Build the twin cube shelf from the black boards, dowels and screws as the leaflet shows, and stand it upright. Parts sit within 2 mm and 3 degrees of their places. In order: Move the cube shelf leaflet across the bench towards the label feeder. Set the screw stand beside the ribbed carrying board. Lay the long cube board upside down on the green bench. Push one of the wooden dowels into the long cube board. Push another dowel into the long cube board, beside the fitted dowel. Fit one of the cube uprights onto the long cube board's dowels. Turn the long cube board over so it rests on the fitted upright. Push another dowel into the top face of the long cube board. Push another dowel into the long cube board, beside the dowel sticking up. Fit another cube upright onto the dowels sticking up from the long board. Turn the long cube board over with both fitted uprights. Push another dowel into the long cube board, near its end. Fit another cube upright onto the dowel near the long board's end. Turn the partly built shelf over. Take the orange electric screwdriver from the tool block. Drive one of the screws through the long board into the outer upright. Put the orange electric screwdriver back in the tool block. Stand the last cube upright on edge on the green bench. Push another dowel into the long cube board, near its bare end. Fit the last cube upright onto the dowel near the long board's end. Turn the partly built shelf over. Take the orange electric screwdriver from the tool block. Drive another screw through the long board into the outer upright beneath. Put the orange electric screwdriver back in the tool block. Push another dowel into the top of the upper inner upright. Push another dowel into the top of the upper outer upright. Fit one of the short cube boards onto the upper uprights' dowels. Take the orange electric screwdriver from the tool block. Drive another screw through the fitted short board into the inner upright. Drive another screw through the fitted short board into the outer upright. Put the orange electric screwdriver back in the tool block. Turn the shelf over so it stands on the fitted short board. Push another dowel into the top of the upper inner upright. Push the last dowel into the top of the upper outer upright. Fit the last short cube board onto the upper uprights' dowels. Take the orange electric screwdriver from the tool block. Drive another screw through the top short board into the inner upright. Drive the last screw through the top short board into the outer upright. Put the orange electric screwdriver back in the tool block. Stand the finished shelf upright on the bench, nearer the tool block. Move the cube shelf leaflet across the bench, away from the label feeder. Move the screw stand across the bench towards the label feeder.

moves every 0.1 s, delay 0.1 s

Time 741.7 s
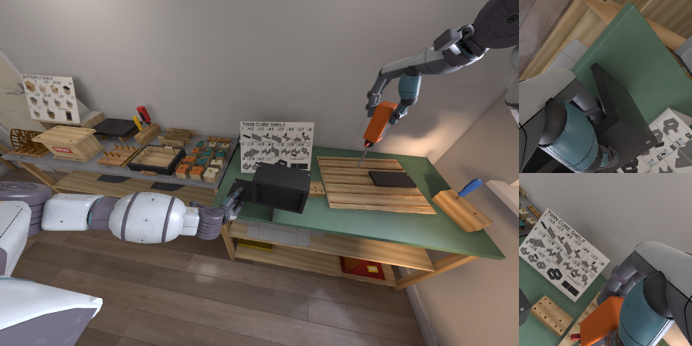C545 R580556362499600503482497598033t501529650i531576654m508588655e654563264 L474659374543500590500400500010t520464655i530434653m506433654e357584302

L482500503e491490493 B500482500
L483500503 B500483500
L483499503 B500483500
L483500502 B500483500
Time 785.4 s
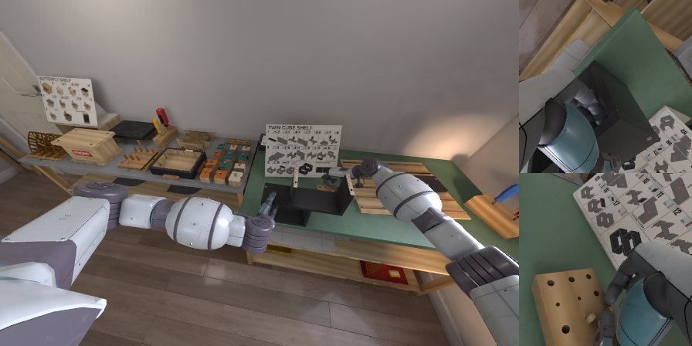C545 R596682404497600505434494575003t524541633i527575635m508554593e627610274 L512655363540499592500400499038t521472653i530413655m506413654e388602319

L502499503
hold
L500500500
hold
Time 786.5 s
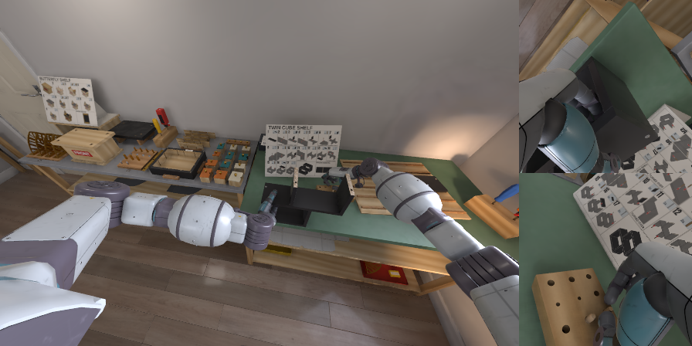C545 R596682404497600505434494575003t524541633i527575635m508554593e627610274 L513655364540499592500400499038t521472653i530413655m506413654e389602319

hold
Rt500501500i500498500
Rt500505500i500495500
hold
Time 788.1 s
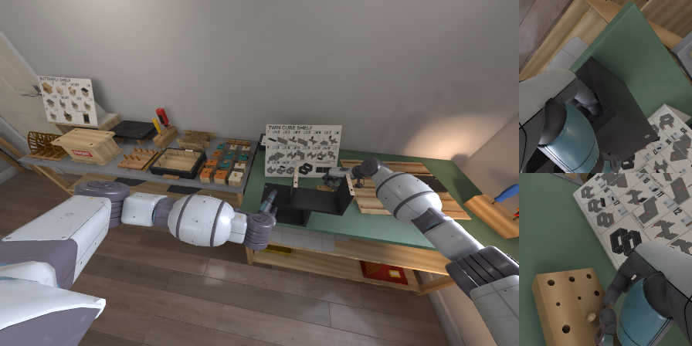C545 R596682404497600505434494575000t524546633i528570635m508554584e627611274 L513655364540499592500400499038t521472653i530413655m506413654e389602319

R500497501t500502499i500498499 Li500505500m500505500
R500494501 L500501500t500495500i500505500m500505500
R500492500 Lt500496500i500505500m500505500
R500489499e506493499 L500502500t500496500i500505500m500505500
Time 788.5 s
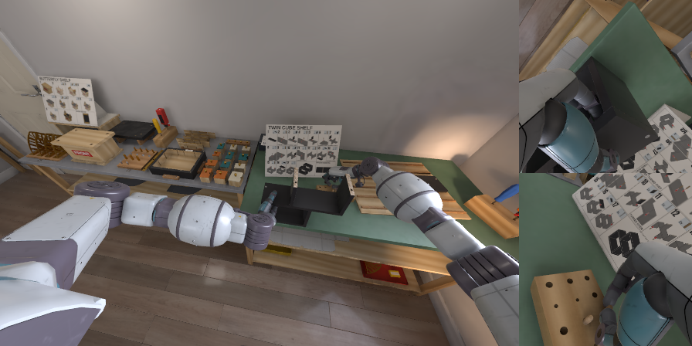C545 R596680404497600505434494575000t524546633i527570635m508555582e627610274 L513655364540499592500400499027t521466653i530418655m506419655e389602319

R500486500 L500501500t500496500i500506500m500505500
R499480500500499501500 Lt500495500i500506500m500505500
R496476497500498501500 Lt500495500i500506500m500505500
R491468495500497501500 Lt499500500i500506500m500505500
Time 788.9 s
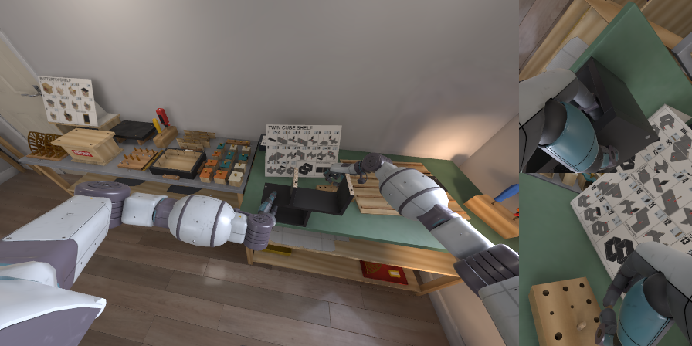C545 R596674404497600505434494574000t524546633i527570635m508555582e629608273 L513655365540499592500400499016t522462654i530425655m506425655e389602319

R486463492500495502500 Li500506500m500505500
R479460488499494503500i500497499 Lm500505500
R475459485499493503500t501503499m500500499 Lt500495499i500503499m500501499
R472458483499492502500t501504499i501496499m500500498e511487497 Lt501489498i500505498m500501499
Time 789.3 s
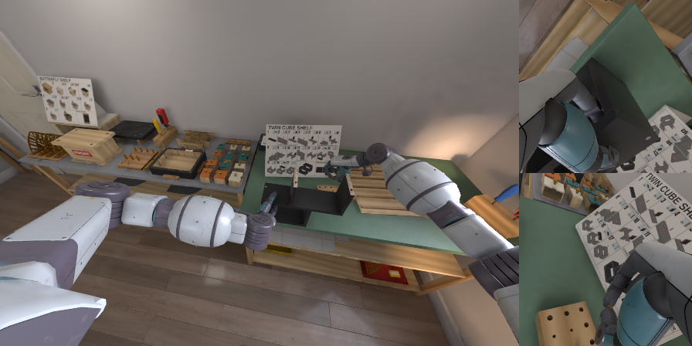C545 R589658400494600505429492570000t524546633i527570635m508555582e633604271 L513656364540499592500400499013t521463654i530430655m506430655e389602319

R471459481499492502500t501505498i501496498m500501497e510487498 Lt502484496i500508497m500502498
R470460480499493502500i501495498e509488498 Lt502483495i500510496m500504498
R467461479499494502500t501506497i501495497 Li500511496m500506498
R466463478500494501500
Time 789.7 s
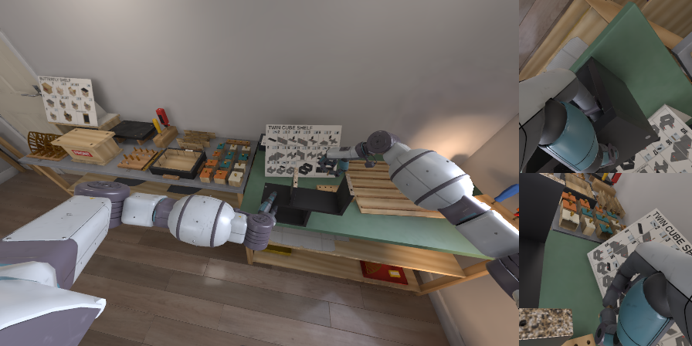C545 R577642392492600504422491562000t524546633i528569635m508556579e638599270 L513655365540499592500400499010t522460653i530430655m506429654e388602319

R466464477500495500500i501495498m500500499 Li499511496
R465465476500495500500
R464467475500496500500
R464470474500496500500
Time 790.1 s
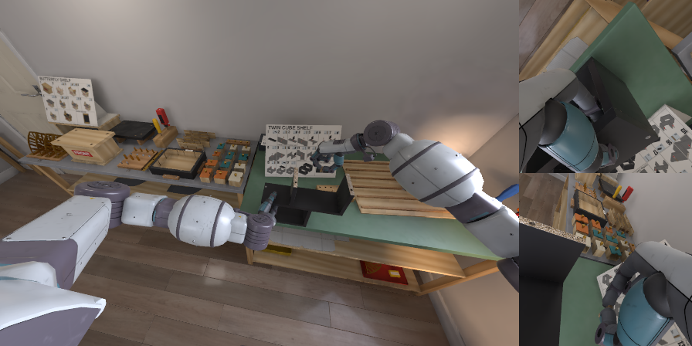C545 R561625381492600505418491556000t524546633i528569635m508556579e640595269 L513655365540499592500400499010t521460653i530430655m505430655e389602319

R465473474500495500500
R464474473500494500500
R463476473500494500500
R463478473500494500500e497494508
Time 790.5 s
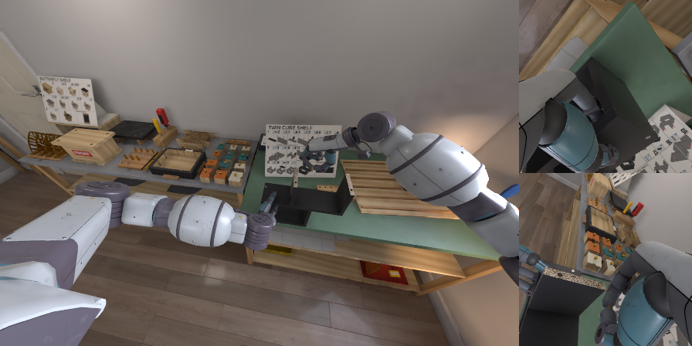C545 R546614370493600505414491550000t524546633i528569635m508556578e640593271 L513655365540499592500400499010t521460653i530430655m505430655e389602319

R465482474500493500500
R471489478500494501500
R478499483500495501500
R487506490t501505498
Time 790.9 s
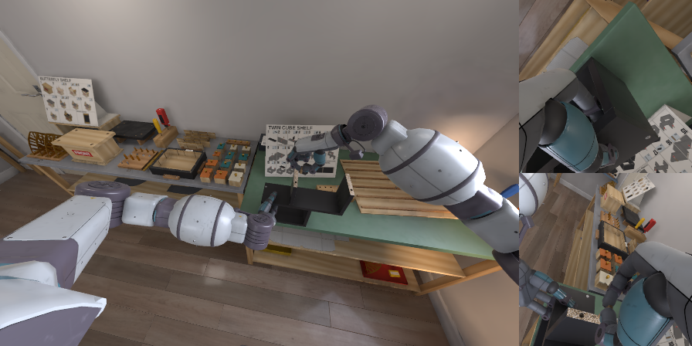C545 R534610361492600505410491543000t524546633i528569635m508556578e639593274 L513656365540499592500400499010t521460653i530430655m505430655e389602319

R494508495t501503499i500497499
R498508498t501502499i500498499m500500501
Rm500499503
hold
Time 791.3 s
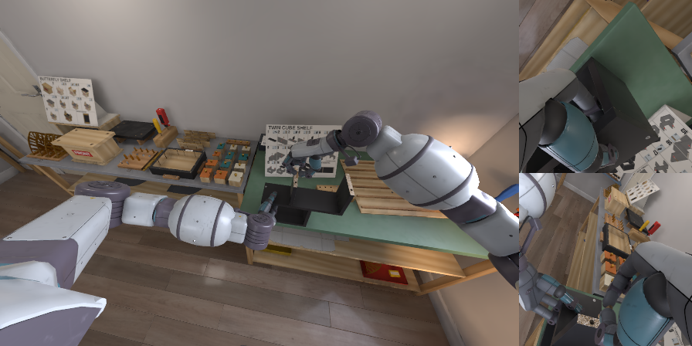C545 R532613359492600505410491542000t524546633i527569635m508556579e638594273 L513656365540499592500400499010t521460653i530430655m505430655e389602319

Rt500503499m500499503
hold
hold
R501507500500499501500
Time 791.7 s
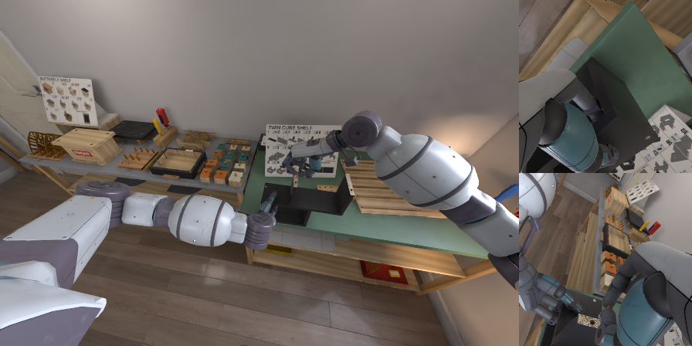C545 R532613359492600505410491542000t524546633i527569635m508555582e638594273 L513656365540499592500400499010t521460653i530430655m505430655e389602319

R502512499499499502500
R502514499499500502500
R501509500
R499506500
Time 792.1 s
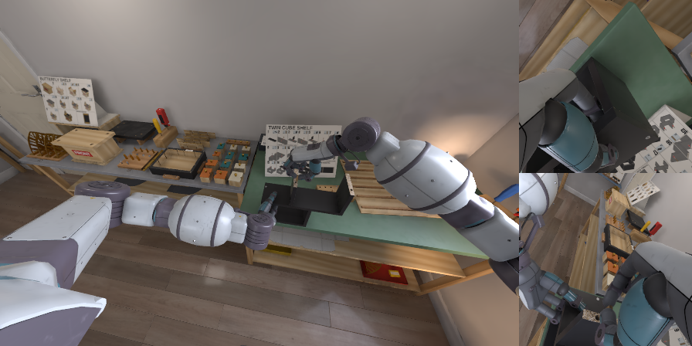C545 R532617359490599504410489541000t524546633i527569635m508555582e638596271 L513656365540499592500400499010t521460653i530430655m505430655e389602319

R498504501
R498504502
hold
R500503501 Lt501484495
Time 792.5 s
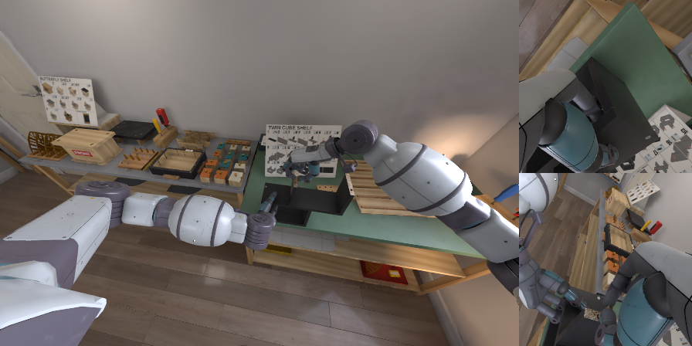C545 R532619360490599504410489542000t524546633i527569635m508555582e638597271 L513656365540499592500400499010t521460653i530430655m505430655e389602319

R500503500
hold
R500502500
Rt501504499i500497499m500501499
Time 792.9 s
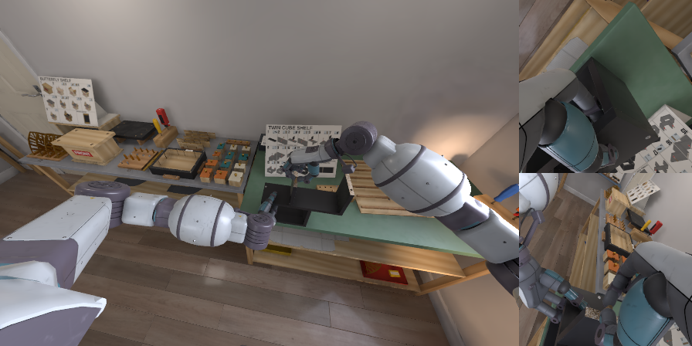C545 R532620360490599505410489541000t524546633i528569635m508555582e638598271 L513656365540499592500400499010t521460653i530430655m505430655e389602319

R500502501i501496498m500501498
Rt501505498
Ri501495498m500500498
Rt501508497i501493497 Lt501480494i500513495m501506496
Rt502514493i502487493m501500500 Lt502470489i499520492m501510495
Rt503520489i503483489 Lt503464486i499523490m501512494
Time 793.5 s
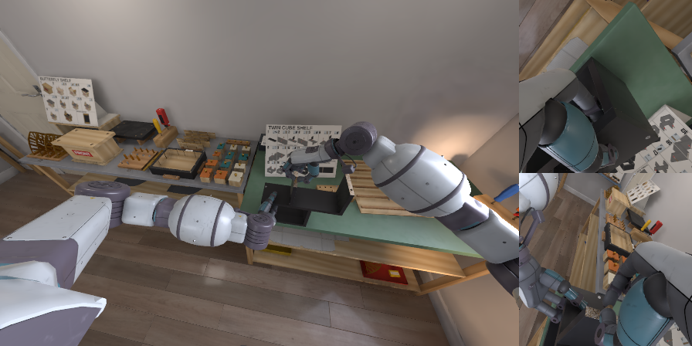C545 R532620360490599505410489541000t524546633i528569635m508555580e638598271 L513656365540499592500400499010t521460653i530430655m506430654e389602319

Rm500500499
R500502501i504483489 Li500523490
R499504500
R499507500
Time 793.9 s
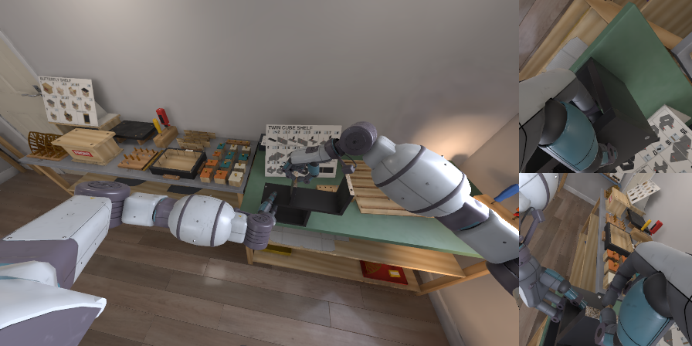C545 R532620360490599504410489541000t524546633i528568635m509555579e638598271 L513656365539499592500400499009t520459653i525431654m506430654e389602319

R500508501
R500510501
R500511501
R500512501
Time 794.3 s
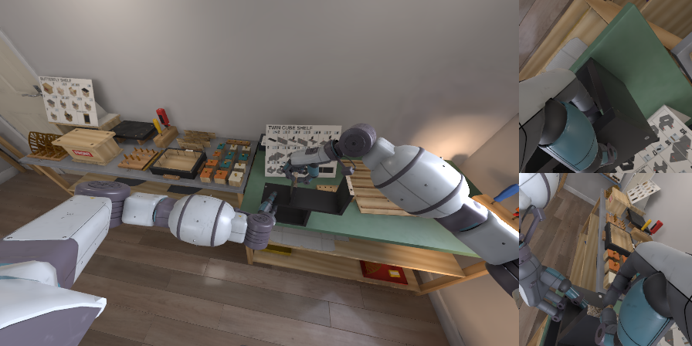C545 R532621360490599505410489541000t524546632i527569634m509555579e638598271 L513656365539499592500400499009t520459653i525431654m506430654e389602320

R500512501
R500512501
hold
hold
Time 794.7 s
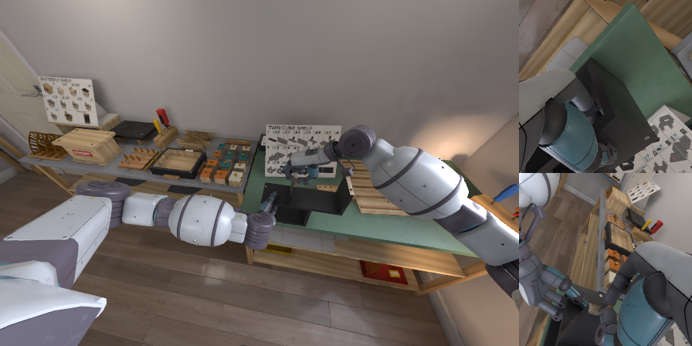C545 R532622360490599505410489541000t524546632i527569634m509555579e638599271 L513656365539499592500400499009t520460653i525431654m506430654e389602320

R499508501
R499504501
R500502501
R500500501
hold
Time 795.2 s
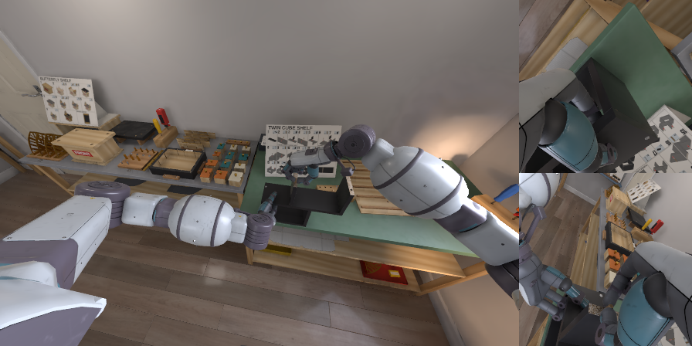C545 R532622359490599504410489541000t524546632i527569634m509555579e638599270 L513656365539499592500400499009t520460653i525431654m506430654e389602319

R499500501 Li504524490m501511495
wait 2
Rt502510495i502491495
Rt500500499i500499500
Rt500499500i500501500
hold
Rt500499500i500502500
Lt503465486i504525489
Rt500497500i499503500
hold
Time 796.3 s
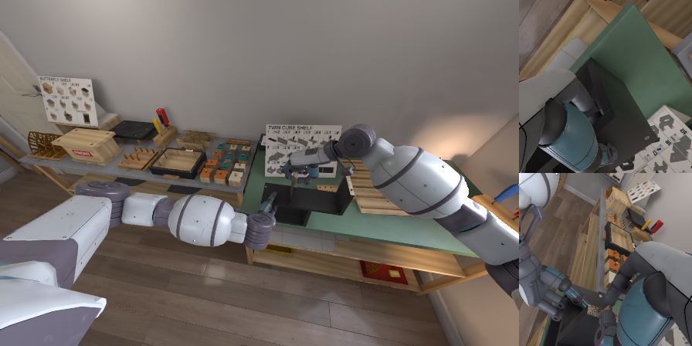C545 R532622360490599505410489541000t524543633i527570635m509555579e638599270 L513656365540499592500400499009t520459653i526431655m506430654e389602319

Ri500502500 Li502524489
Ri500502500m500499504 L500500500
Rt500501500m500499508
Rm500498509
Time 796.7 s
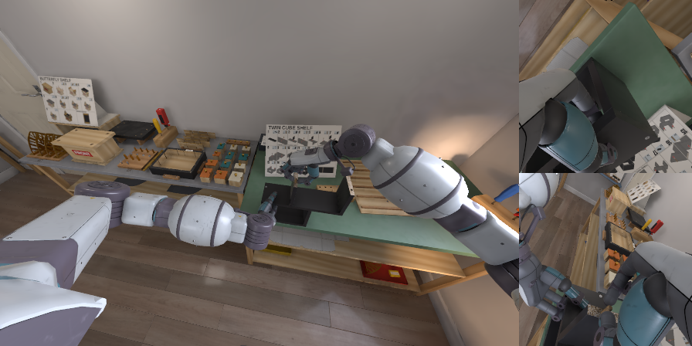C545 R532622360490599504410489541003t524541633i527573635m509555580e638599270 L513656365540499592500400499009t520459653i525431655m506430654e389602319

R501498500m500500508
R501495500m500500506 Lt503465485i504525488
R500492500m500501504
R500491499
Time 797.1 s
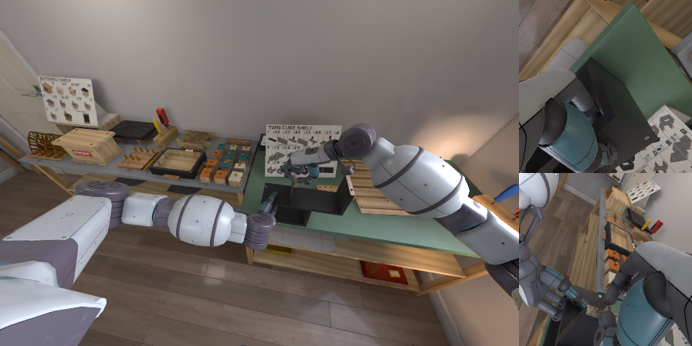C545 R532621360490599504410489541002t524542633i527574635m509554591e638598271 L513656365540499592500400499008t520459653i527431655m506430654e389602319

R500491499t500499500 Li500523490
R500495500m500500501
hold
R500500500 Lt503465486i504526488
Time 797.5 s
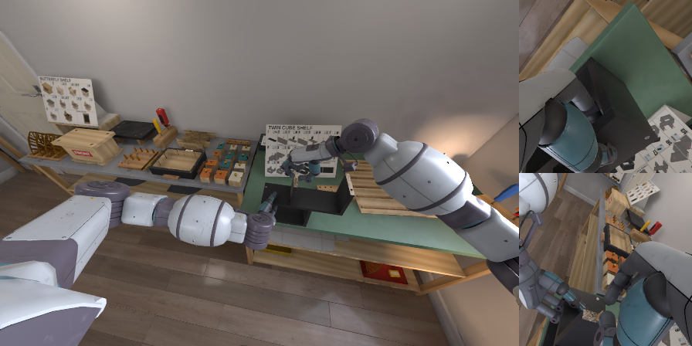C545 R532618360490599505410489541003t524542633i527574635m509554592e638597272 L513656365540499592500400499008t519459653i524431654m506430654e389602319

hold
R500500500 Li503525489
Li499522490
hold
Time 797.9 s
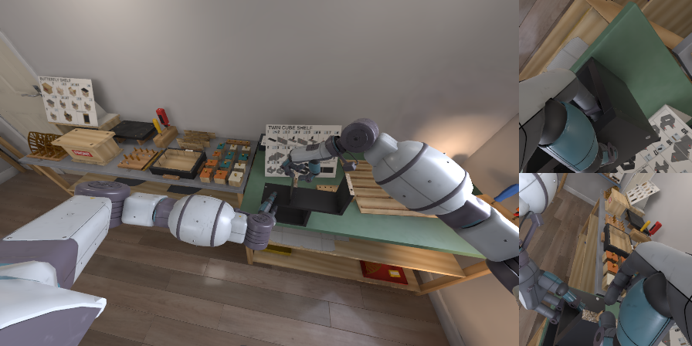C545 R532618360490599504410489541003t524541633i527574635m509554593e638597272 L513656365540500592500400500009t521459653i531431655m506430654e388602319

Rt500502500i500499500 Lt503462484i499524489m500513494
Rt500505500i500496500 Lt503459482i494522490m500513493
Li493522490
Rt500504500i500496500 Lt504459481i495524489
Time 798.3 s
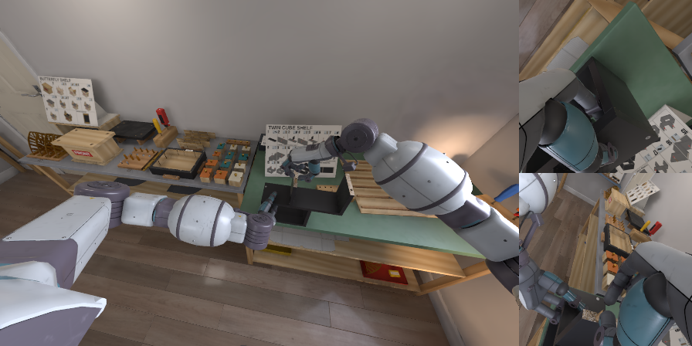C545 R532618360490599504410489541000t524543633i527573635m509554593e638597272 L513656365540499592499400500008t521459653i534431655m506430654e388602319

Rt500503500i500496500
Rt500503500i500496500 Li499527487
Rt500503500i500496500 Li504530486
Rt500504500i500497500
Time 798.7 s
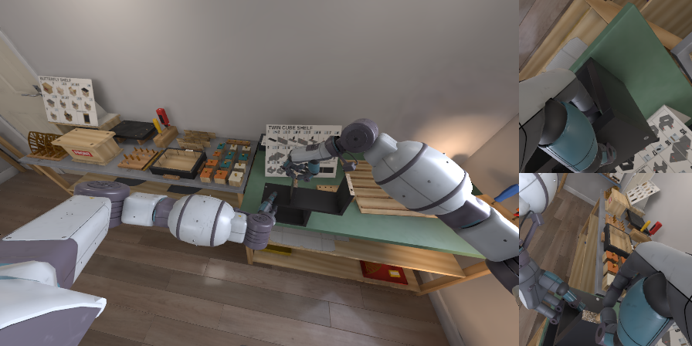C545 R532618360490599504410489541000t524548633i527568635m509554593e638597272 L513655365540499592500400499008t520459653i528430655m505430654e389602319

Rt500501499i500498499 Li499527487
Rt502509495i502491495m500500497
Rt501506497i501493497m500499496
R500502500t500501500i500498500
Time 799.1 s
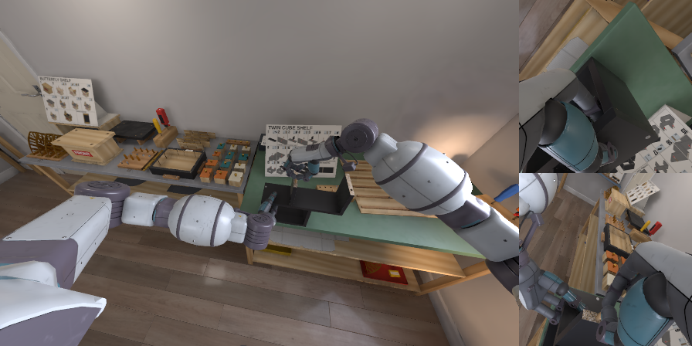C545 R532618360490599504410489541000t524550632i528565635m509554591e638597272 L513656365540499592500400500008t521459653i530431655m505430654e389602319

R500504500m500500496
R500507500m500500496
R500510500t501506497i501495497
R500514500t503514492i503487492m500501498
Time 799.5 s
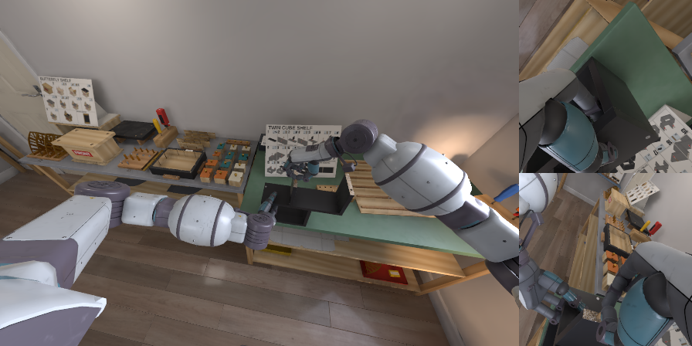C545 R532619360489599505410488542000t524550632i528565634m509554586e638598272 L513656365540499592500400500008t521459653i531431655m505430654e389602320

R500518500t504522487i504480487m500501497
R500521500t504522487i504479487m500500497
R500522500t504522488i504480488m500500496
R500523500m500500497
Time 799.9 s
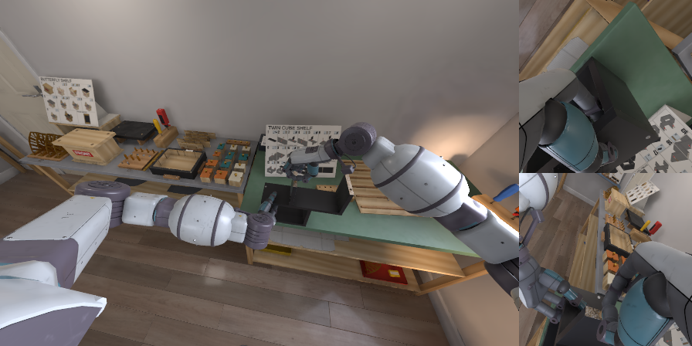C545 R532620361489599505410488542000t524551631i529564632m509554583e637599272 L513656366540499592500400499008t522459653i531431655m505430654e389602320

R500524500m500501497
R500525500m500501498
R500525500i504480489
R500525500m500501499
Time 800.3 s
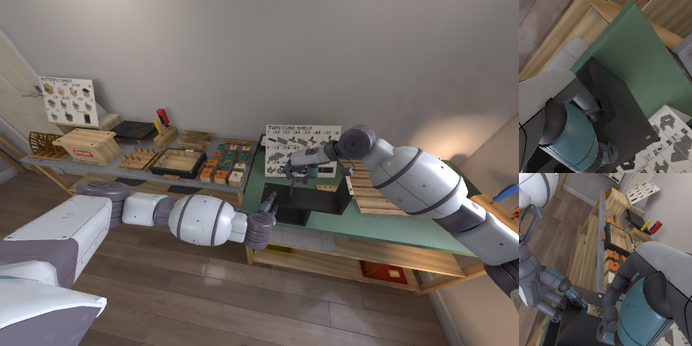C545 R532622361489599505410488541000t524551630i529565632m509555579e637599271 L513656366540499592500400499008t522459653i531431655m505430654e389602320

R500525500t503518492i503483492m500501497
Rt503514494i503487495
R500525501t500496503i499502504m500498515
Rt501497503i500502504
Rt500496504
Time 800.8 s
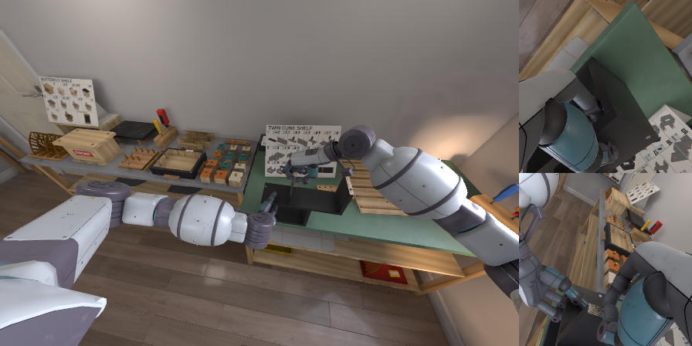C545 R532622361489599505410488541000t524550629i528565631m509554585e637600271 L513656366540499592500400499008t522459653i531431655m505430654e389602320

Rt500496504i499504505
hold
Rt500495505
Rt500494504i499506505m500500499
Rt501502500i501499501m500500497
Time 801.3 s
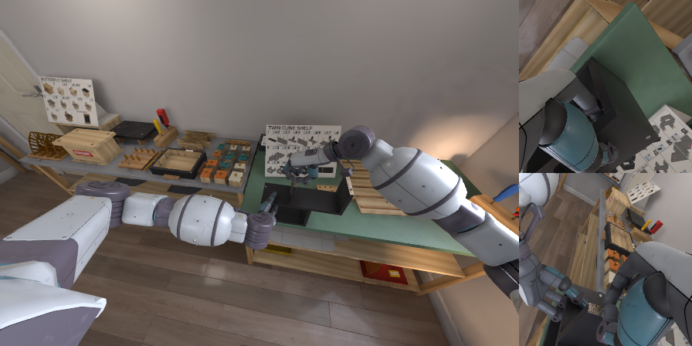C545 R532623361489599505410488541000t524550628i529565629m509554593e637600271 L513656366540499592500400499008t522459653i531431655m505430654e389602320

R500522500t502508497i502494498m500499496 Lt503460483i498526488m501513494
R500517500t501504500i501496501m500499498 Lt502467486i498522490m501510495
R500512500t500496504i499504505m500500501 Lt501472490i499518492m501508496
R499505500t499489506i497511507m500501503 L500501501t501476492i500516494m501507497
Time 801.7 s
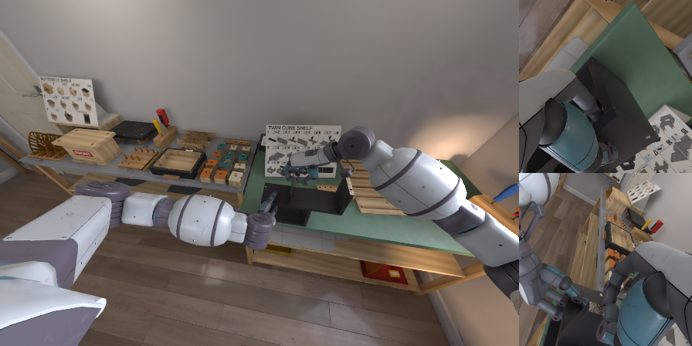C545 R532623360489599505410488541000t524550626i531566627m509553590e637600271 L513656365540499592500400499008t521459653i529430655m505430654e389602320

R499498500t499487507i497513508 Lt501479493i500515494
R500492500t500487508i498511506e502493503 Lt500480493i499513495m500506497
R501486500i498503502 Lt500481494i500512495
R500480500t501499501 Lt500482495i500512496m500505498
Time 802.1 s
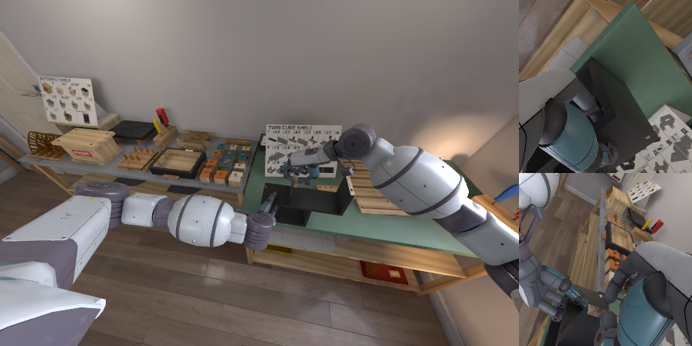C545 R532621359490599504410489542007t523539632i528578635m509554593e638598270 L513655364540499592500400499009t521460653i529430655m506430654e388602319

R499479499t500502499i499499500 L500501499t500483495i500512496
R499486500t500503499i500499500 Lt500484495
Ri500499500
Ri500499500 Lt500485496i499512496
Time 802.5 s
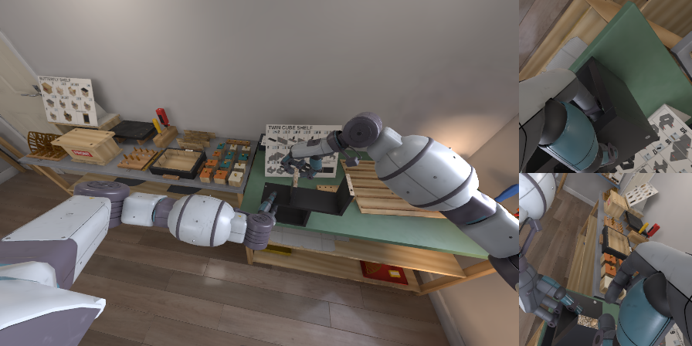C545 R532612359490599505410489541007t524539633i527577636m509554593e638595273 L513655365540499592500400499010t521459653i530429655m506429655e388602319

Rt500501500i500499500
hold
Rt501501500i500499500
R500503499
R500504499t500501500 L500503498
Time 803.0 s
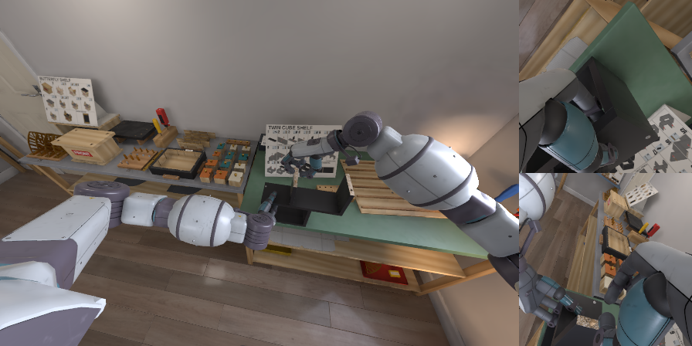C545 R532612359490599505410489541005t524540633i527576636m509554593e638595273 L513655365540499592500400499010t521459654i530429655m506429655e388602319

Rt500501500
L501503499
R501502500
hold
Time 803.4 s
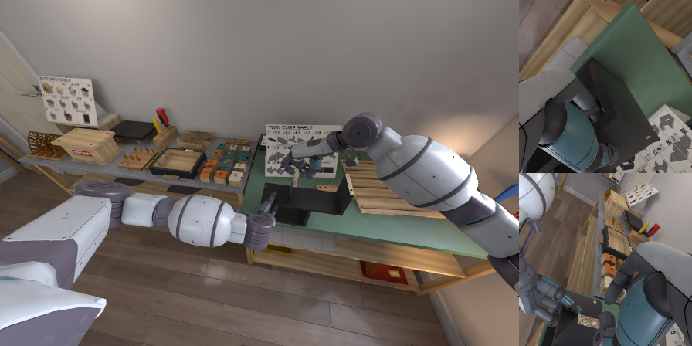C545 R532613359490599505410489541004t524541633i527576636m509554593e638595273 L513655365540499592500400499010t521460654i530430655m506429654e389602319

R501501500
R501497500
R503491502500501500500 L500502499
R510484506500502500500
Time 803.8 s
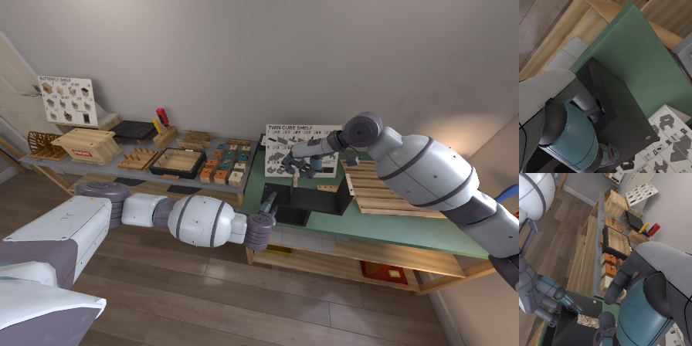C545 R532612359490599505410489542004t524541633i527576636m509554593e638595273 L513655365540499592500400499010t521460654i530430655m506430654e389602319

R518480510499504500500
R528478516499506499500
R535479520499507499500
R540485523500508499500
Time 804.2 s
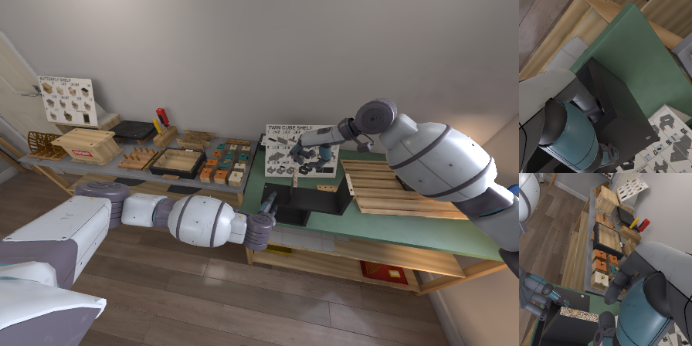C545 R543603366491599505413490549004t524541633i527576636m509554593e641589273 L513656365540499592500400499010t521460654i530430655m506430654e389602319

R542493524500509499500
R542504524500509499500
R540513524499508499500
R538524522499508499500
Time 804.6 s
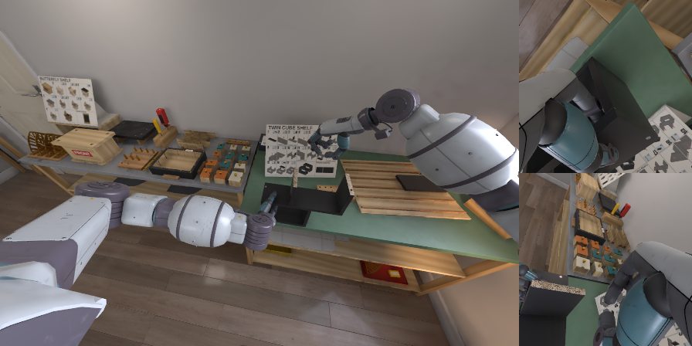C545 R559603375492600505420491559004t524541633i527576636m509554593e644587270 L513656365540499592500400499010t521461654i530431655m506430654e389602319

R536530521500508499500e505503490
R533537519500507499500 Li500510496m500504499
R530541517500506499500
R527545515501506499500
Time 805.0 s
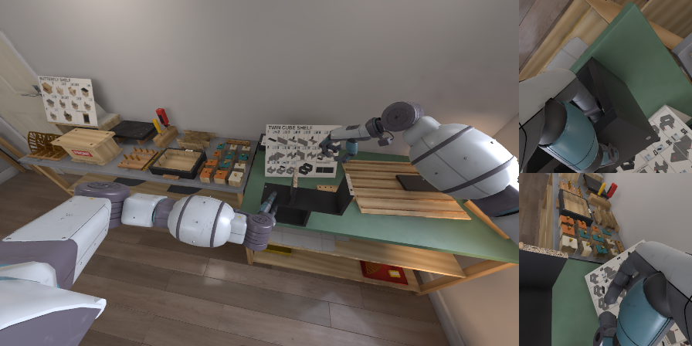C545 R572615382493600504425492566004t524541633i527576636m509554593e645588267 L513656364540499592500400499010t521461654i530431655m506430655e388602319

R526546515501506499500
R524547514500505499500
R523548513500505499500
R521549513501505499500
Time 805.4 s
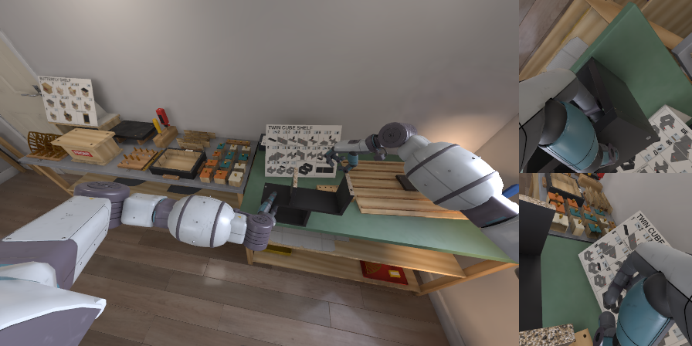C545 R583633388494600504430493571004t524541633i527576636m509554593e644594265 L513656364540499592500400499010t522461654i531431655m505430655e388602319

R521550512501505499500e494513498
R521550512500504499500
R519550511500504499500
R515550509501504499500
